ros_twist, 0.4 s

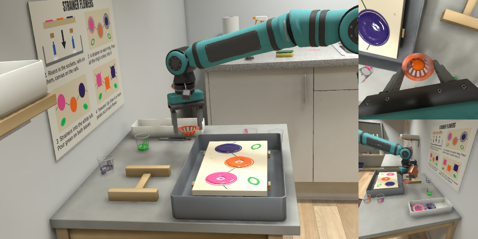R 662 -302 107, 0 1 -100, 94 35 0, 73. Camera 543 1062 550, 10 -95 -29, -99 -8 -8

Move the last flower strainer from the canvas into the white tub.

twist: {linear: {x: 0.142, y: -0.187, z: 0.002}, angular: {x: -0.01, y: -0.01, z: -0.75}}
gripper: {position: 0.067}
